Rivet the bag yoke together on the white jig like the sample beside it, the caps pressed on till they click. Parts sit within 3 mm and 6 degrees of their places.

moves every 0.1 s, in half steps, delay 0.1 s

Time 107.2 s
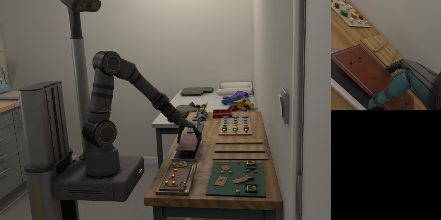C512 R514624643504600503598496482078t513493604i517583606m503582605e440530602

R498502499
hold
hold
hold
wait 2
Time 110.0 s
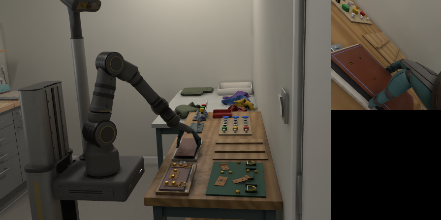C512 R514629643504600502598497481078t513492604i517583606m503582605e443531605

hold
Rt499504501i500499500m500497500
Rt500501500i500499500m500499500
Rt500499500i500501500m500501500
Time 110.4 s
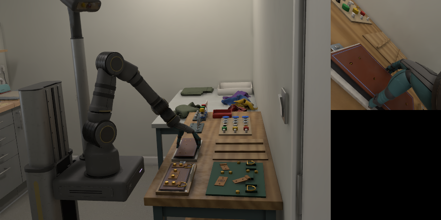C512 R514629643504600502598497481078t513492604i517583606m503582605e443531605

Rt500499500
Rt500499500i500502500m500502500
Rt500498499i500502499m500503500
Rt500496499i500504499m500504500
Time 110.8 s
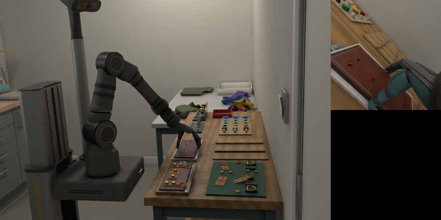C512 R514629643504600502598497481081t513490603i518584606m503584605e443531605

Ri500503499
Rt500498500m500504500
Rt500501500i500502499
Ri500503499
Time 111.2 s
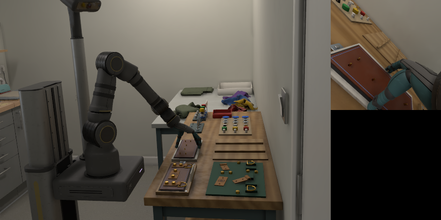C512 R514629643504600502598496481081t512487602i517585605m503589605e443531605

Rt500502501
Ri500504499
hold
hold
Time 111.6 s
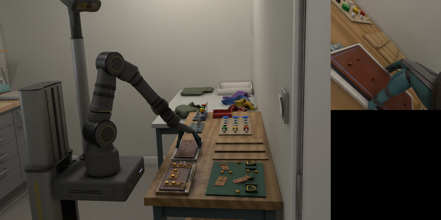C512 R514629643504600502598496481081t513489603i518589604m503589605e443531605

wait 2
R501484498
R501468498
R501454498
R500452496
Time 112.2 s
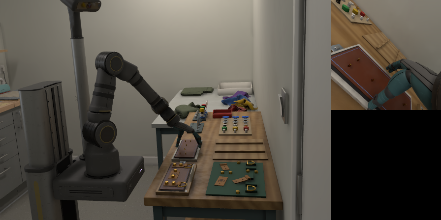C512 R514626643504600502598496481081t513489603i518589604m503589605e441530603

R499464497
hold
hold
hold
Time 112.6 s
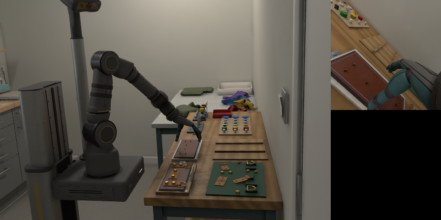C512 R514621643504600502598496481081t513489603i518589604m503589605e439529601

hold
Rm500499500
Ri499500500m500488500
Ri497500500m500460487
Ri496500500m501454471
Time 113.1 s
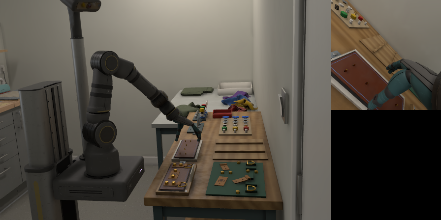C512 R514621643504600502598496481079t513489603i516589604m503572604e439529601

Rm502465461
Ri498500500m502485470
hold
hold
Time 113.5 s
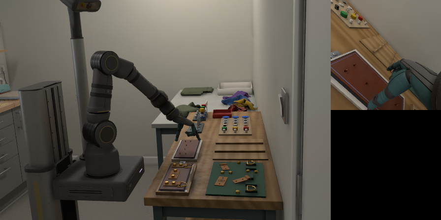C512 R514621643504600502598496481061t513489603i513589604m505537564e439529601

Rm500499498
R508498493500496500500t500505501i500495501
R516498483497488501500t500509500i499490498
R528500471497478503500t500512495i500489495
R540500459493470506500t500513489i500488488
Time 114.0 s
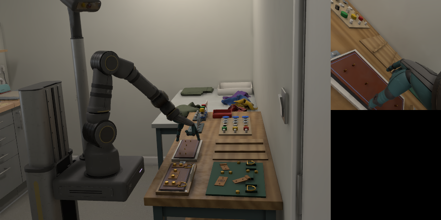C512 R515621642504600502599497485050t513496604i513580604m505536562e439529600

R551500451493462506500t500512488i500490489
R556498444492456507500t500509496i500496499
R559498441492454507500t501517497i502484496m500500498
R560498439490454507500t500501497i500498497m500501500
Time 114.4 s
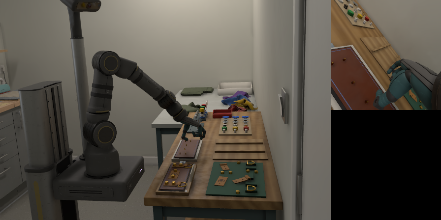C512 R523621634499600498600501505030t513511594i513569595m505536562e441529599

R563498438491452505500t501509498i502489496m500500499
R563498438491452505500t500495498i499506499m500500501
R563498438491452505500t499495499i499506500
R562498440490452507500
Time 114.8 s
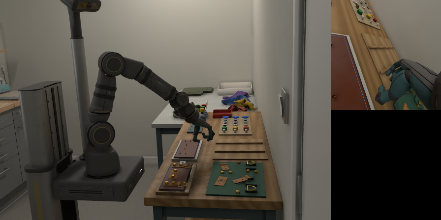C512 R531621626497600494596505527019t513517592i514561592m505537562e446530597

R559498441491450505500
R558498440493450501500
R556498440496450498500t500499500
R556500440498452495500
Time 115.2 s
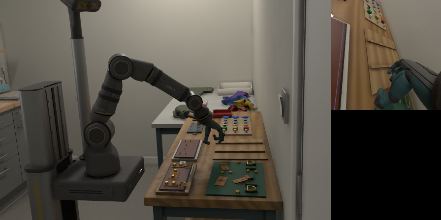C512 R542621616497599488584510553029t512511591i513568592m505537562e457534590

R556500440501452492500
R556500440502452490500
R556500440502452490500
R556500440500452489500
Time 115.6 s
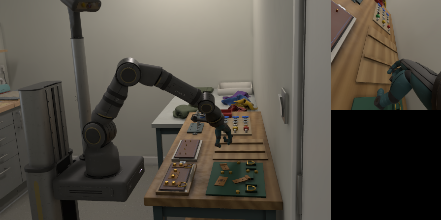C512 R551621607504599488568506573029t513511591i513568592m505537562e464540581

R552500442500452489500
R548500447502452490500
R544502452502452490500
R537504457502452490500
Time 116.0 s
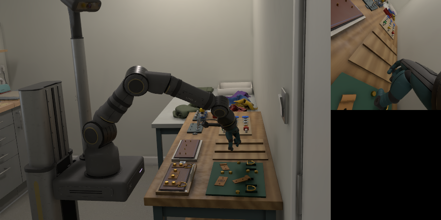C512 R559621598512599491546503589029t513511591i513568592m505537562e472548573

R536508459501456492500
R537512457501466494500
R538522460500476496500
R531530466
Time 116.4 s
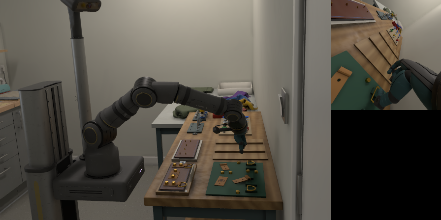C512 R566622592518598495525500597029t513511591i513568592m505537562e479558569

R521530477
R510520487
hold
hold
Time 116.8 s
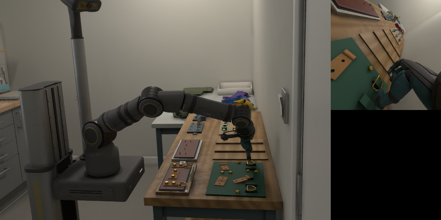C512 R569627588519598496521500598029t513511591i513568592m505537562e482563568

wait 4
R499498502
hold
hold
hold
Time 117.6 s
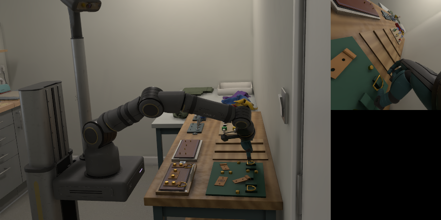C512 R569627588519598496521500598029t513511591i513568592m505537562e481563568

hold
R503508497
R505518498500502500500
R506526496
R505526498
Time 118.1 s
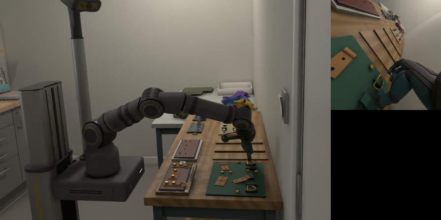C512 R570629588519598496522500598029t513511591i513568592m505537562e482564568

R503522497
R503516499
R501512498
hold
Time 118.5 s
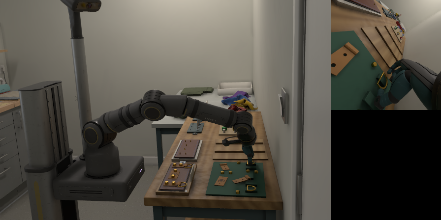C512 R570632588519598496522500598029t513511591i513568592m505537562e483566568

hold
Rt501503500i501497500
Rt501506500i501495500
Ri501495500
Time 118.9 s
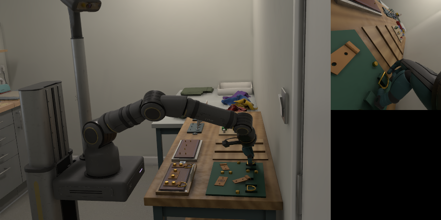C512 R570632588519598496522500597026t513513591i514566592m505537562e483566568

Ri500495500
Ri500495500
Rt500498499i500499499
Rt500500499i501498499m500500499
Rt500501499i500498499m500500497
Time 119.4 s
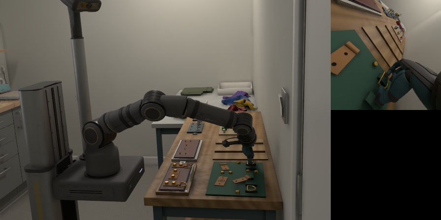C512 R570632588519598496522500597022t513515591i514562591m505537562e483566568

Rt500502499i500497499
Rt500503500i500496500m500500497
Rm500500497
Rt500503500
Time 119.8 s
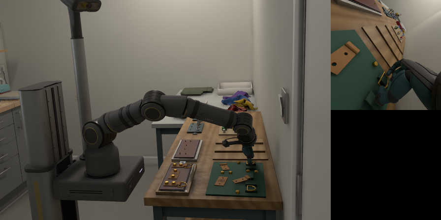C512 R570632588519598496522500597020t513516590i514560591m505537559e483566568

Rt501504499i501496499m500500497
R500500500i501495499
Ri501495498m500500498
Rt500504499m500500498
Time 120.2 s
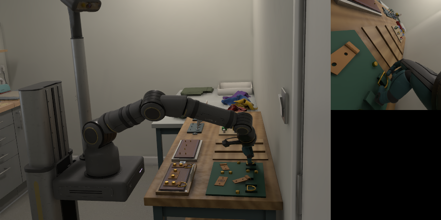C512 R570632588519598496522500597020t514516591i514560592m505537556e483566568

R500496500
R497486501
R496468505m500501499
R486454522
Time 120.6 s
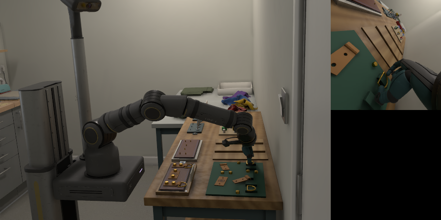C512 R570631588519598496522500598020t514516591i514560591m505537554e483565568

R473444545
R456450572
R441464596502498501500
R432478612
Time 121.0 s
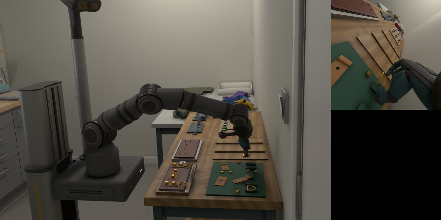C512 R566623595519598496522500597020t514516591i514560591m505538553e477555570

R428490616
R426496620500498500500
R426500620500498500500
R428500621
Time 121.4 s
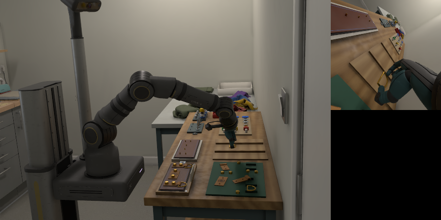C512 R555622614519598496521500598020t514516591i514560591m505538553e471546575

R429500619500498500500
R429498619
R426498620500498500500
R426498620
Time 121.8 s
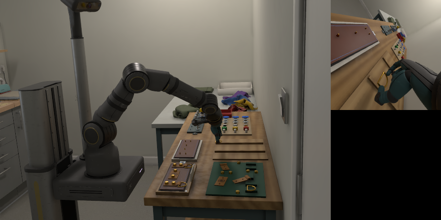C512 R545622631519598496521500598020t514516591i514560591m505538553e467542580

R426500620502496501500
R431506614
R438514604
R449524583
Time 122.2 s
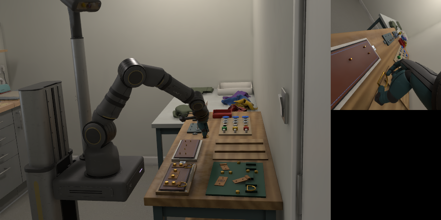C512 R532622652519598496519500598020t514516591i514560591m505538553e464538589

R465532557
R479530532
hold
hold
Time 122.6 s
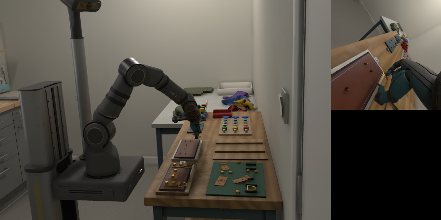C512 R526627661519598497519500598020t514516591i514560591m505538553e465539593

hold
R501500498
hold
R501500498
R501506498
R501514498
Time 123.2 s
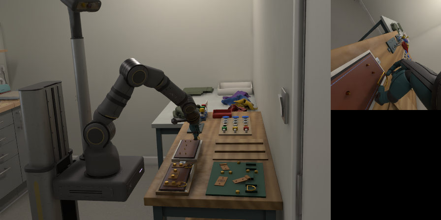C512 R526628662519598497519500598020t514516591i514560591m505538553e465539593

R501518498
R501516498
R501512498498500499500
R501508498
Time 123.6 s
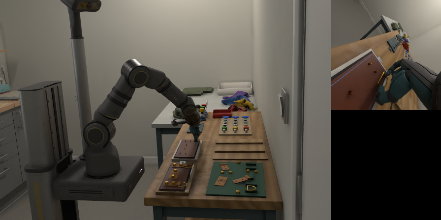C512 R526630662519598497519500598020t514516591i514560591m505538553e467540593

hold
Rt499503499i501496499
Rt500501500i500499500
Rt500499500i500501500
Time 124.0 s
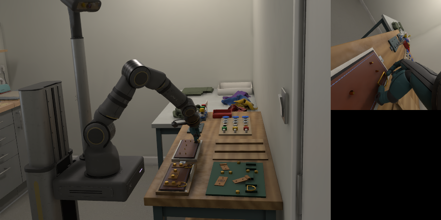C512 R526631662519598496519500598020t514516591i514560592m505538553e467540593

Rt500498500
Rt500497500i500502500
Rt500497500i500503500
Rt498496500i499506500m500499504
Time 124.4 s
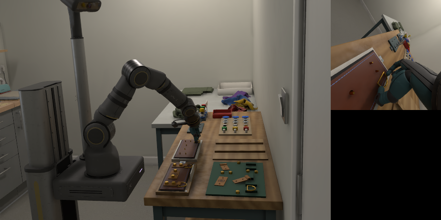C512 R526631662519598496519500598023t514514591i514562592m505538553e467540593

Rm500499506
Rt499499500m500499506
Rm500500505
hold
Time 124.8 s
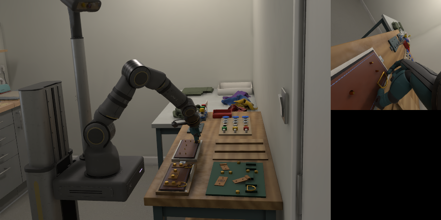C512 R526631662519598496519500598028t512511591i513567592m505536559e467540593

Rt501500499m500500502
hold
Rm500500501
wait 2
R500478489
R504458477t500499500i500501500
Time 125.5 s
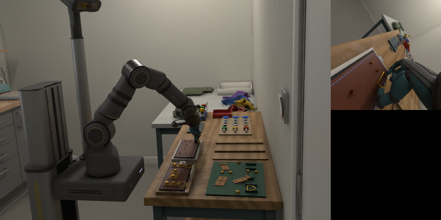C512 R526631662519598496519500598028t513511590i513567591m505536562e467540593

R508448458502506501500
R513452442502514501500
R515466443504528502500
R512478450505538504500
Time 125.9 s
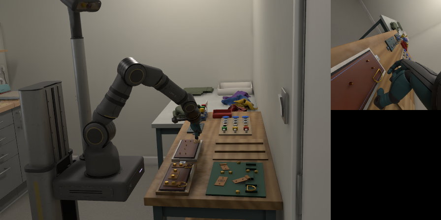C512 R527624655519598496523500597029t513511591i513568591m505537562e461536590

R511488457506546505500
R511494457506550505500
R512496449505550502500
R514498440505550502500
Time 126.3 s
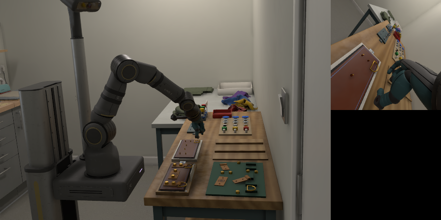C512 R529622648515599495546498589029t513511591i513568591m505537562e456534591

R517498433505550502500
R519498429505550502500
R518498427505550504500
R518498427505550502500
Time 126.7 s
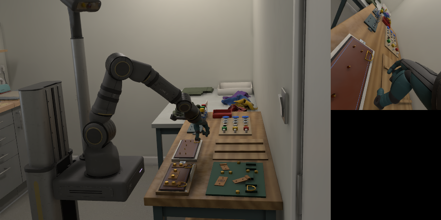C512 R532622638512599494568496573029t513511591i513568591m505537562e451532592

R516498426506550505500
R518498427507552503500
R518500427506550505500
R519498425505550502500
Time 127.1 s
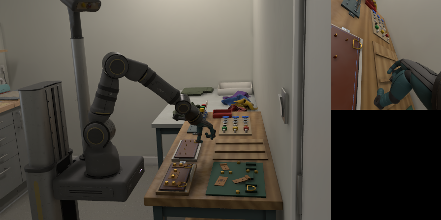C512 R534622627508600495586496551029t513511591i513568591m505537562e448531594

R519498425505550502500
R519498425505550502500
R519500425505552504500
R519500425505552504500
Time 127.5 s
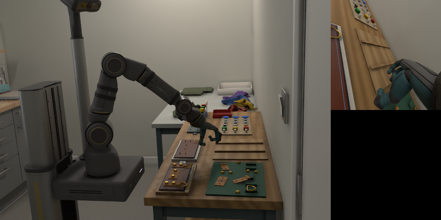C512 R537622616505600496596496526029t513511591i513568591m505537562e447531596

R519500425505552504500
R517498424505550502500
R517498424505550502500
R517498424505550502500
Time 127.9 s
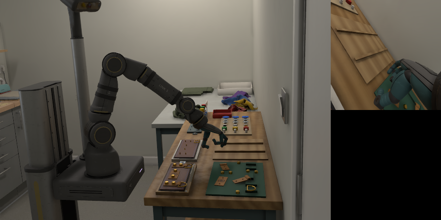C512 R540622604502600498600498498029t513511591i513568591m505537562e448531598

R519500425505552502500
R519500425504552502500
R519500425502552501500
R519500425500550500500
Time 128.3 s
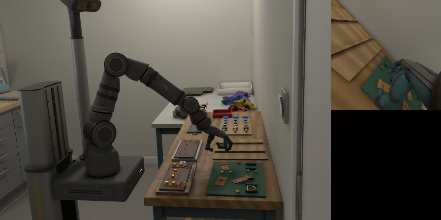C512 R542622593500600501596500471029t513511591i513568591m505537562e451532601

R519500425498550499500
R518500427498550499500
R518498427498552499500
R518500427500552500500
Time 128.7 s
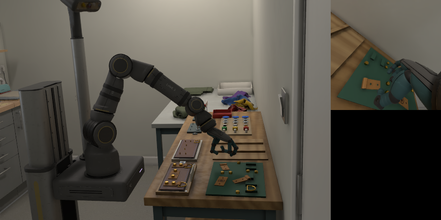C512 R545622582500600500586500449029t513511591i513568591m505537562e454534604

R516500426500550500500
R516500426500550500500
R516500426500550500500
R518500427500550500500
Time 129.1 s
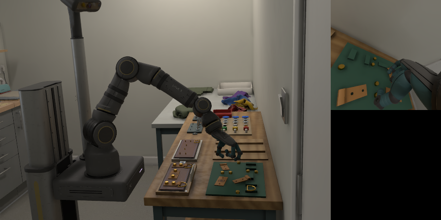C512 R548622570500600500566500424029t513511591i513568591m505537562e462539607

R518500427500550500500
R518500427500552500500
R517500424500552500500
R518500427500552500500
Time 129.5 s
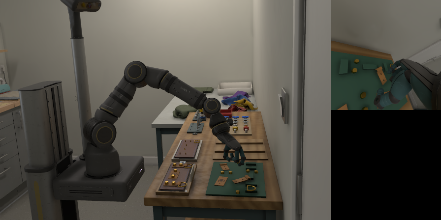C512 R551622558500600500542500409029t513511591i513568591m505537562e471545607

R517500429500550500500
R515500432500550500500
R513500438500550500500
R511502446500550500500
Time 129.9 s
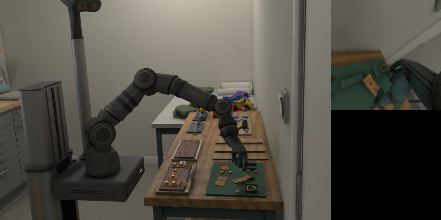C512 R553622547500600500515500401029t513511591i513568591m505537562e479553604

R510502454500550500500
R509502460500548500500
R511506452498540499500
R512512444500530500500
